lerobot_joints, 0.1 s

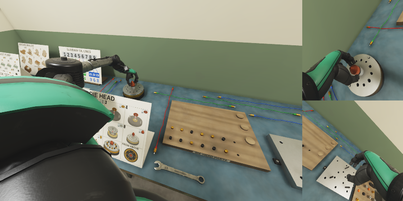R joints 70 47 -40 75 73 -81 -12, 602 -301 307, 1 0 -100, 87 50 1, 31, tips 15 23 124, 24 70 125, 6 70 125, -10 40 66, -21 39 60. L joints 73 74 -88 46 121 -45 -42, 490 654 106, -1 1 -100, -100 2 1, 39, tips 16 -20 125, 24 -74 126, 6 -73 125, -10 -41 64, -22 -40 58. Torso joints 372. Base. Head 43 40. Camera 72 58 558, 54 52 -66, 69 -73 -2
{"right_j1.pos": 70.4, "right_j2.pos": 47.1, "right_j3.pos": -40.4, "right_j4.pos": 75.5, "right_j5.pos": 73.4, "right_j6.pos": -80.8, "right_j7.pos": -12.5, "right_grip.pos": 33, "right_thumb_x.pos": 14.6, "right_thumb_y.pos": 23.3, "right_thumb_z.pos": 124.4, "right_index_x.pos": 23.7, "right_index_y.pos": 69.5, "right_index_z.pos": 125.1, "right_middle_x.pos": 5.9, "right_middle_y.pos": 69.9, "right_middle_z.pos": 124.9, "right_ring_x.pos": -9.9, "right_ring_y.pos": 40.4, "right_ring_z.pos": 65.7, "right_little_x.pos": -21.4, "right_little_y.pos": 38.6, "right_little_z.pos": 59.8, "left_j1.pos": 73.3, "left_j2.pos": 73.6, "left_j3.pos": -88.3, "left_j4.pos": 46.2, "left_j5.pos": 121.3, "left_j6.pos": -45.1, "left_j7.pos": -42.2, "left_grip.pos": 40, "left_thumb_x.pos": 15.6, "left_thumb_y.pos": -19.8, "left_thumb_z.pos": 124.8, "left_index_x.pos": 24.2, "left_index_y.pos": -73.6, "left_index_z.pos": 125.8, "left_middle_x.pos": 5.9, "left_middle_y.pos": -73.1, "left_middle_z.pos": 125.1, "left_ring_x.pos": -9.8, "left_ring_y.pos": -40.6, "left_ring_z.pos": 63.9, "left_little_x.pos": -21.6, "left_little_y.pos": -39.9, "left_little_z.pos": 57.6, "t1.pos": 371.9, "forward.pos": 0.0, "left.pos": 0.0, "turn_left.pos": 0.0, "pan.pos": 43.4, "tilt.pos": 40.4}

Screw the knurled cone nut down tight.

{"right_j1.pos": 70.3, "right_j2.pos": 47.0, "right_j3.pos": -40.5, "right_j4.pos": 75.3, "right_j5.pos": 73.4, "right_j6.pos": -80.8, "right_j7.pos": -12.6, "right_grip.pos": 33, "right_thumb_x.pos": 14.5, "right_thumb_y.pos": 23.4, "right_thumb_z.pos": 123.7, "right_index_x.pos": 23.7, "right_index_y.pos": 69.5, "right_index_z.pos": 125.1, "right_middle_x.pos": 5.9, "right_middle_y.pos": 69.8, "right_middle_z.pos": 125.0, "right_ring_x.pos": -10.0, "right_ring_y.pos": 40.4, "right_ring_z.pos": 65.7, "right_little_x.pos": -21.1, "right_little_y.pos": 38.6, "right_little_z.pos": 59.9, "left_j1.pos": 77.6, "left_j2.pos": 78.7, "left_j3.pos": -94.6, "left_j4.pos": 60.0, "left_j5.pos": 99.3, "left_j6.pos": -36.5, "left_j7.pos": -5.0, "left_grip.pos": 41, "left_thumb_x.pos": 15.3, "left_thumb_y.pos": -18.9, "left_thumb_z.pos": 124.8, "left_index_x.pos": 24.1, "left_index_y.pos": -73.6, "left_index_z.pos": 125.8, "left_middle_x.pos": 5.8, "left_middle_y.pos": -73.2, "left_middle_z.pos": 125.1, "left_ring_x.pos": -9.8, "left_ring_y.pos": -40.6, "left_ring_z.pos": 65.9, "left_little_x.pos": -21.2, "left_little_y.pos": -39.6, "left_little_z.pos": 58.4, "t1.pos": 371.8, "forward.pos": 0.0, "left.pos": 0.0, "turn_left.pos": 0.0, "pan.pos": 43.4, "tilt.pos": 40.4}
